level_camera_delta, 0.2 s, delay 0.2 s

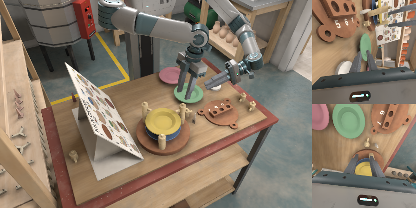R 115 661 735, -14 99 -9, 54 0 -84, 44. L 258 754 895, -88 41 -22, -40 -91 -10, 21. Base. Camera 1640, 0 70 71, 100 1 0

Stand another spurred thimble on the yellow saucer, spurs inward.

R526562507494478508500 L500500500 B500500500
